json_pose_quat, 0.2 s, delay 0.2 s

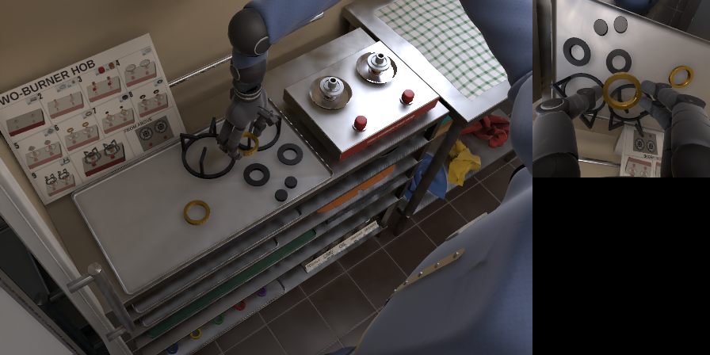R 693 -98 146, 0 1 -100, -2 100 1, 60, tips 0 -42 176, 15 41 178, -15 41 178. Base. Camera 143 457 1229, 34 -40 -85, -71 -70 4
{"arm": {"position": [0.693, -0.098, 0.146], "rotation": [0.002, -0.012, 1.000, 0.005], "gripper": 0.060, "thumb": [0.000, -0.042, 0.176], "index": [0.015, 0.041, 0.178], "middle": [-0.015, 0.041, 0.178]}, "base": [0.000, 0.000, 0.000]}

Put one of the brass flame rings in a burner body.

{"arm": {"position": [0.684, -0.203, 0.160], "rotation": [-0.001, 0.009, 1.000, 0.002], "gripper": 0.046, "thumb": [0.000, -0.034, 0.175], "index": [0.015, 0.036, 0.177], "middle": [-0.015, 0.035, 0.177]}}
